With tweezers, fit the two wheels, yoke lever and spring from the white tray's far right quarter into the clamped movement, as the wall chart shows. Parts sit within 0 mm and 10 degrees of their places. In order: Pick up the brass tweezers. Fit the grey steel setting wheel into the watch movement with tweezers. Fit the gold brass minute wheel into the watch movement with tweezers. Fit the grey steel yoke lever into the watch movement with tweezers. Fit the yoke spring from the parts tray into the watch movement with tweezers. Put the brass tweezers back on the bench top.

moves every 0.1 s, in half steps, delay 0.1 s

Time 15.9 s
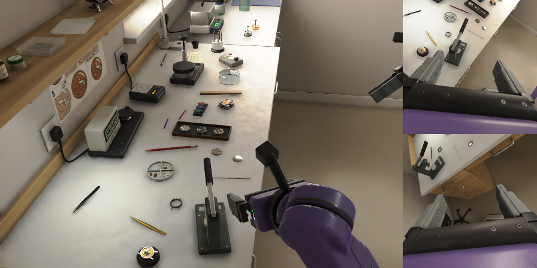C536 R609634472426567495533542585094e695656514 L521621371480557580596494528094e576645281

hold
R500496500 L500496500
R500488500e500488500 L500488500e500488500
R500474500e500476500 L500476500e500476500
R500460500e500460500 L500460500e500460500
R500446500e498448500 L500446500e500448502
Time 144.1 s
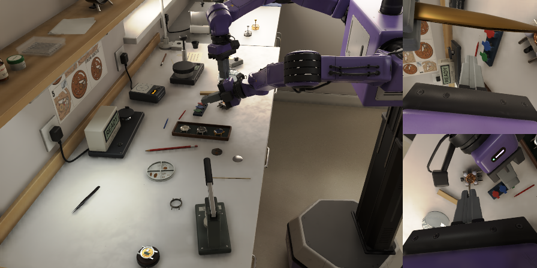C536 R513664566508599490427499432002e571603628 L492680551410539517536591481000e560613474

hold
R500492502500504500490 L500480494500498500500
R500486508498508500500 L502460492502496500500
R501480520494522500500 L508446502504488502500
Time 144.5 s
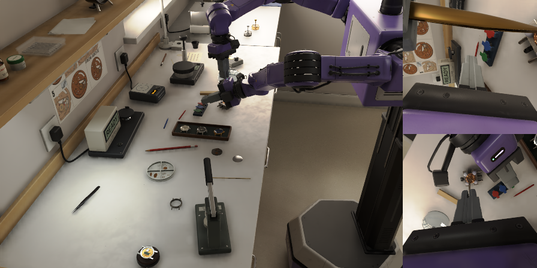C536 R513664567508599490426499433002e571603628 L492679551410539517536591481000e560611473

R501480534490534498500 L515444521508480502500
R502480542486544499500 L524450543510472502500
R502484548486546499500 L524458553510470502500
R504486546486548499500 L520472543508476500500
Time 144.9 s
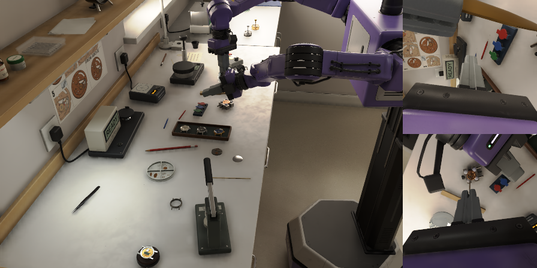C536 R513661570506599485417497444002e573603633 L493672553408538511537592487000e560608476

R506486544486546499500 L513484525
R508486540486546497500
R508486538486546499500
R508488538486546497500
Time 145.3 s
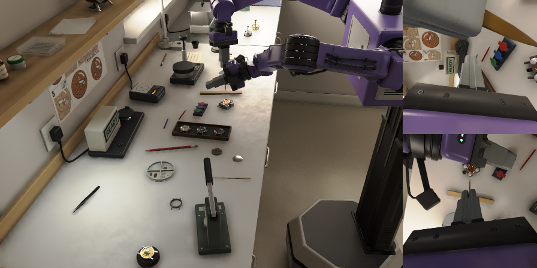C536 R513659578502597476405494469002e579604645 L496668558408538503538592494000e560606484

R508488540486546499500
R508488540486546499500
R508486538486546499500
R509488536486546499500
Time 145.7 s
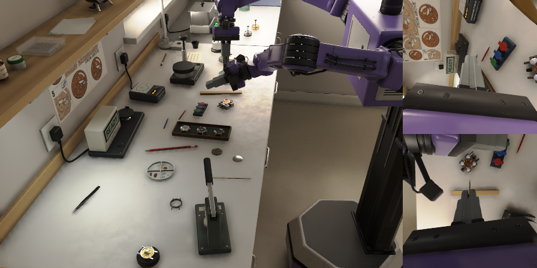C536 R514657584496595469400493494002e584606653 L496668558408538503538592494000e560606484

R509488534488544498500
R507492526490532498500
hold
hold
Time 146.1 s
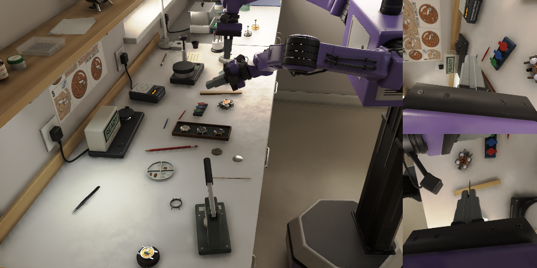C536 R516655588489593465401494514002e589607658 L496668558408538503538592494000e560606484

hold
hold
hold
B501500501
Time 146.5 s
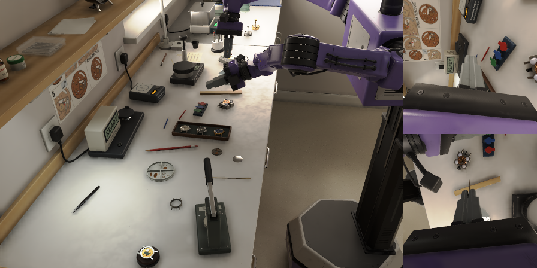C536 R516655589489593464402495517002e590608659 L496668558408538503538592494000e560606484

B504500507
B512500519
R498500496 B521501533
L492504494 B530501547
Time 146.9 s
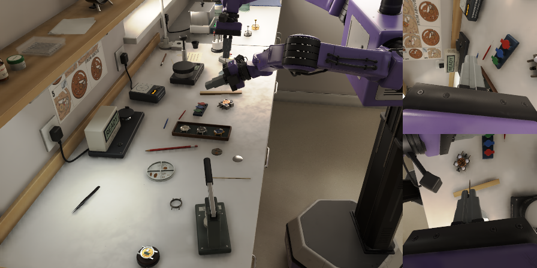C536 R514655587489592463401494515002e585608658 L495668555407538501538592495000e560606482

R492504492 B537502558
B544503567
L500500494 B548503574
R500500496 B550503576
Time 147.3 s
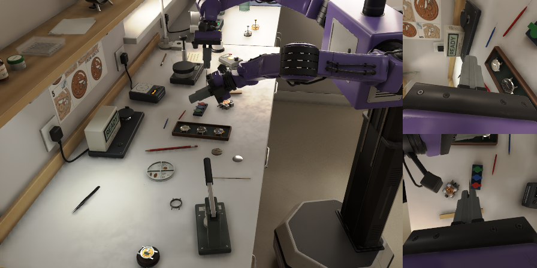C536 R490655559496592462400495497002e543608639 L477668524409538484538592502000e555606463

R500500496 B551504578
B551504578
B548503573
B543503565
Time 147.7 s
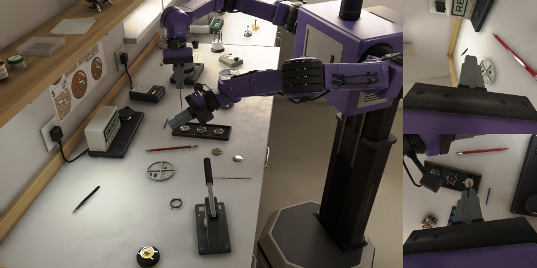C536 R470655521505593463403495474002e504608612 L465668484415538464537592511000e555606442

B537502558
R504496504 L504496504 B530502547
B522501533
R502496506 L502498506 B513501520
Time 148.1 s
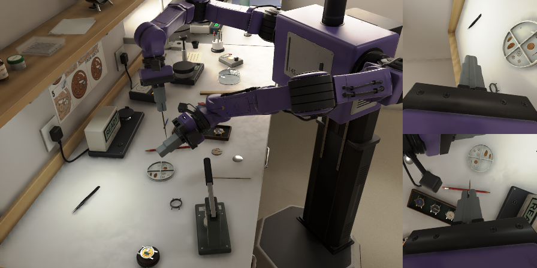C536 R461656492511593464409495460002e482608589 L462668455422538451535592517000e557606429

hold
R502496510 L502496508
hold
L500498502
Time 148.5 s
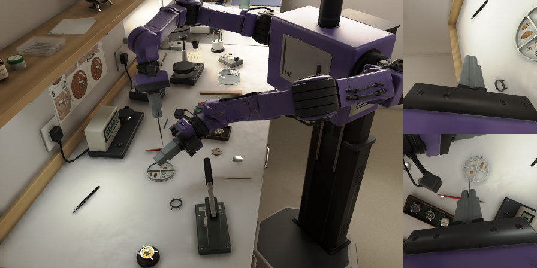C536 R460655488512593464409495458002e481608588 L462668451423538450534592517000e557606428

hold
hold
hold
hold
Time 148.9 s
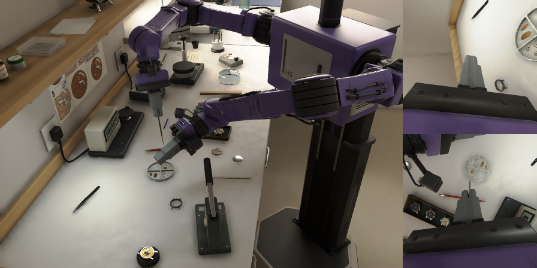C536 R460655489512593464410495458002e481608588 L461668451423538449534592517000e557606428

R500500500506512500500 L485502485
R498504496510524500500 L471506467
R496506494516536497500 L462514459
R496506492518540497500 L465518465
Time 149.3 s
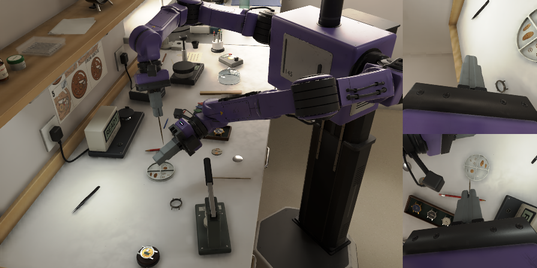C536 R460655489509594466407496464002e481607587 L459669449423538449534592517000e557608428

R496506492518542497500 L473526483
R496506494518542497500 L480532499
R494506492518542499500 L484540511
R492506492518542499500 L489544516
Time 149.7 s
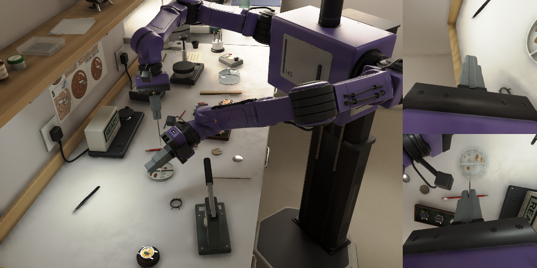C536 R459656488505596473402500482002e480605583 L455672446423538449534592517000e556611428

R492508490520542497500 L493544520
R492508490520542497500 L495542520
R490508488520544497500 L497530518
R490508488520546497500
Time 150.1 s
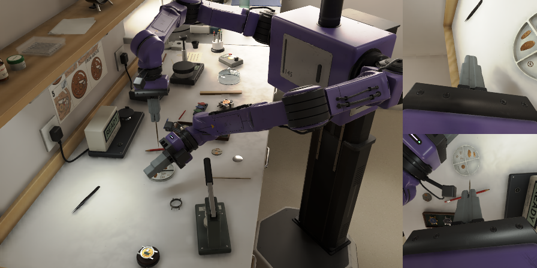C536 R458658486501599483400502507002e480602575 L453679449423538449534592517000e553616432

R489510486520546499500
R489512486520546499500
R491516484518540499500
R493516484514534499500
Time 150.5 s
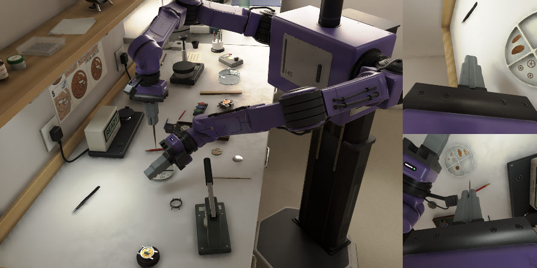C536 R456659484499600492404502528002e481601569 L453681450423538449534592517000e552617433

R497518484510524500500
R501518484508518500500
R507522482
R513526477
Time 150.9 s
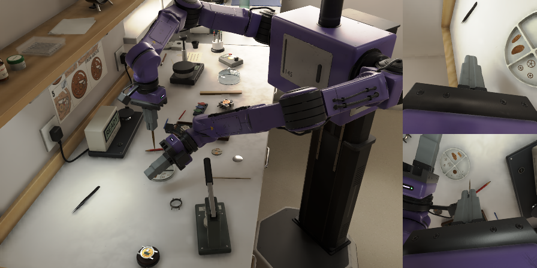C536 R456662482499600499410500543002e481601562 L453681450423538449534592517000e552617433

R515530475
R517530473
R513522479
hold
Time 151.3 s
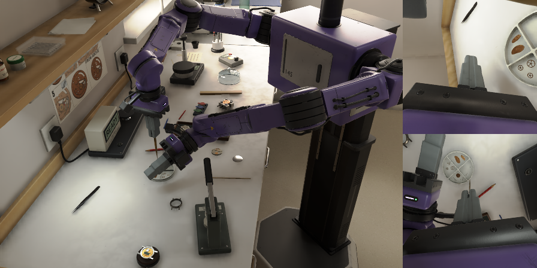C536 R458667478499600500411499545002e481603558 L453681450423538449534592517000e552617433

hold
hold
hold
hold
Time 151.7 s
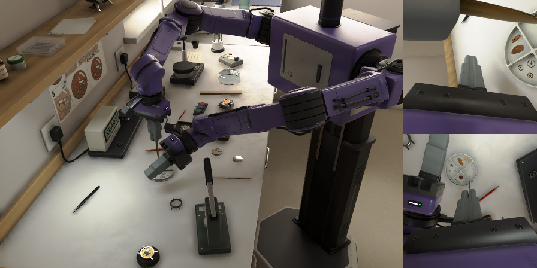C536 R459668477499600500411499545002e481604557 L453681450423538449534592517000e552617433

hold
R500508500500502498509
R500514502
hold
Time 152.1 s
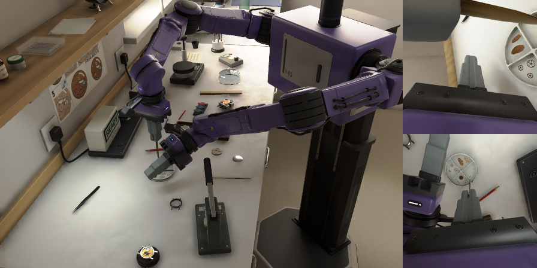C536 R459668477499600500411499545002e481604557 L453681450423538449534592517000e552617433

R500508500
hold
hold
R502500500
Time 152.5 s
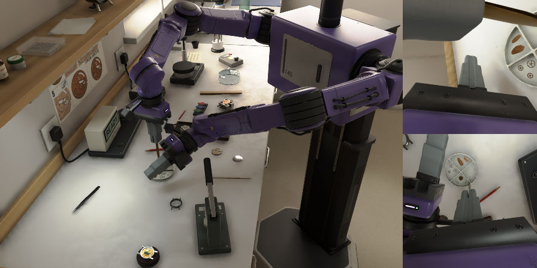C536 R458670477500600500411500546002e481605557 L453681450423538449534592517000e552617433

hold
hold
hold
hold
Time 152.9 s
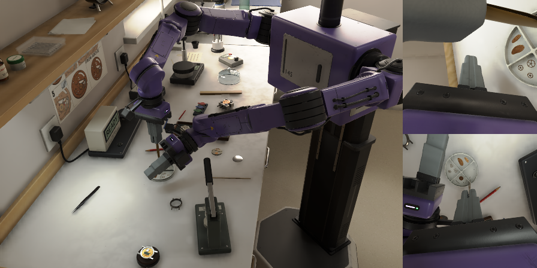C536 R459670477500600500411500546002e481605557 L453681450423538449534592517000e552617433

hold
R500500498502500500500
hold
hold
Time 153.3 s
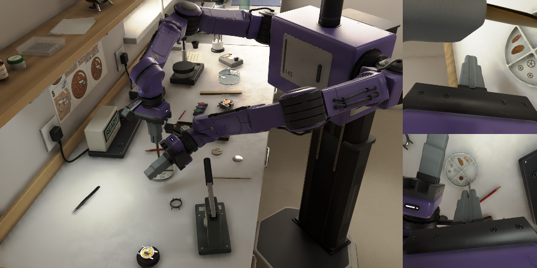C536 R459670477500600500411500546002e481605557 L453681450423538449534592517000e552617433

hold
hold
hold
hold
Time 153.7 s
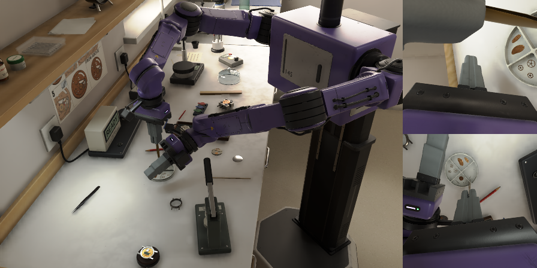C536 R459670477500600501411500546002e481605556 L453681450423538449534592517000e552617433

hold
hold
R500500498502500500500
hold
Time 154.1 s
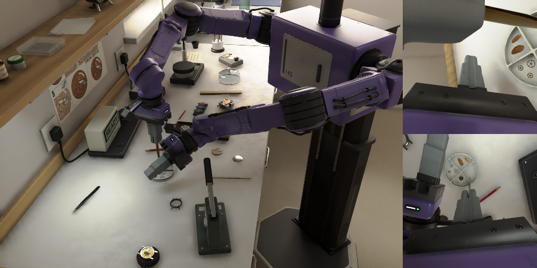C536 R459670477500600501411500546002e481605556 L453681450423538449534592517000e552617433

hold
hold
hold
hold
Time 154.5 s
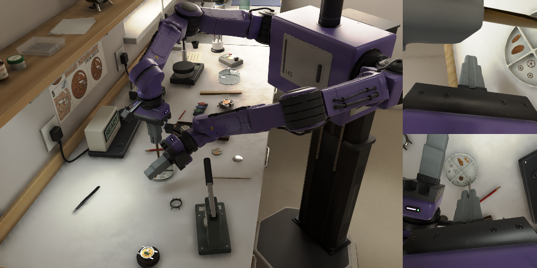C536 R459670477500600502411499546002e482605556 L453681450423538449534592517000e552617433

hold
hold
R500500500
R500502500
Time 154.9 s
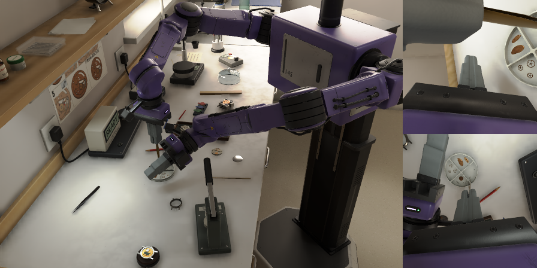C536 R459670477500600502411499546002e482605556 L453681450423538449534592517000e552617433

hold
hold
hold
hold
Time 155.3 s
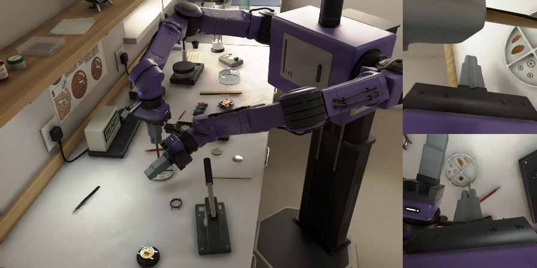C536 R458670477500600502411499546002e482605556 L453681450423538449534592517000e552617433

hold
hold
hold
R500504500500500500509
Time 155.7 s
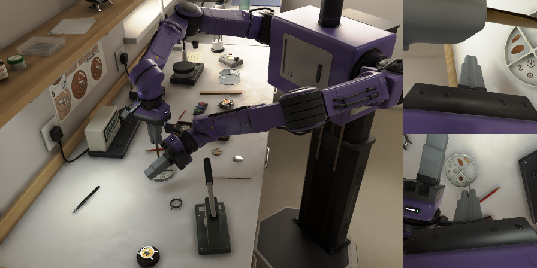C536 R459670477500600502411499546002e482605556 L453681450423538449534592517000e552617433

R500506500
R500508500
hold
hold
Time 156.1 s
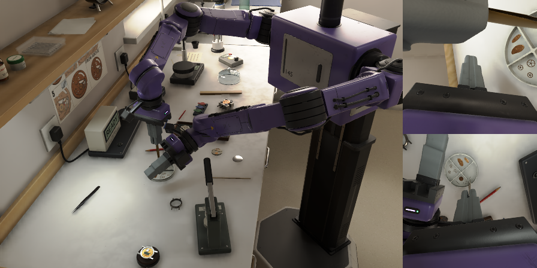C536 R459670476500600502411499546002e481605556 L453681450423538449534592517000e552617433

hold
R500504500500500500509
hold
hold
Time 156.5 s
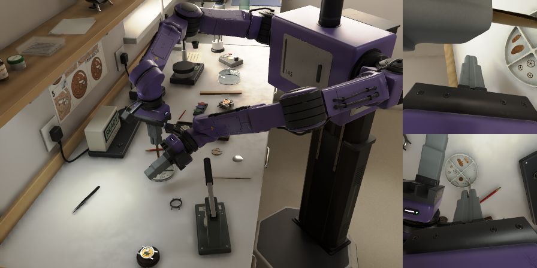C536 R458671476500600502411499546002e481605556 L453681450423538449534592517000e552617433

hold
hold
R500500500
R500498500
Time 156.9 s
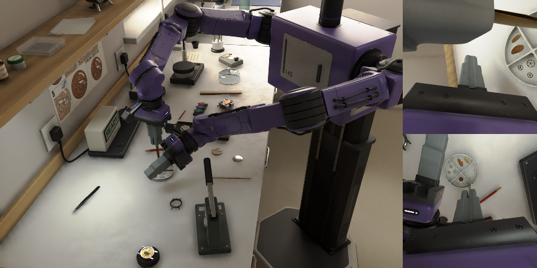C536 R459671476500600502411499546002e481605556 L453681450423538449534592517000e552617433

hold
hold
hold
hold
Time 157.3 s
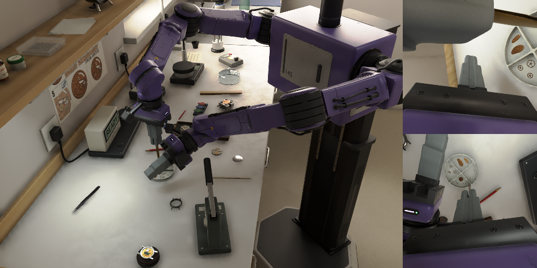C536 R458671476500600502411499546002e481605556 L453681450423538449534592517000e552617433

hold
hold
hold
hold
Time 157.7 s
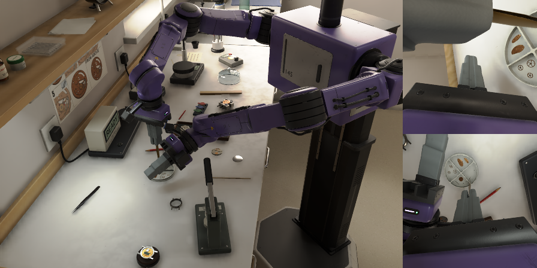C536 R458671476500600502411499546002e481605556 L453681450423538449534592517000e552617433

hold
R502498500
hold
hold
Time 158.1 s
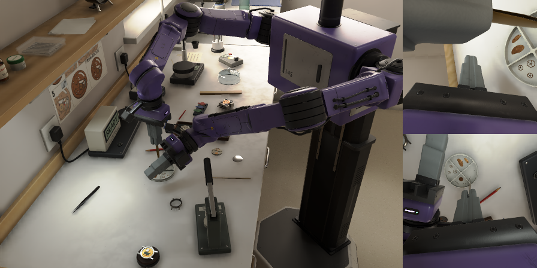C536 R459671476500600502411499546002e481605556 L453681450423538449534592517000e552617433

hold
hold
hold
hold
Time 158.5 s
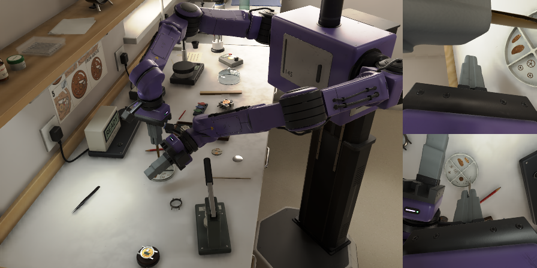C536 R459670476500600502411499546002e481605556 L453681450423538449534592517000e552617433

hold
hold
hold
R500502500
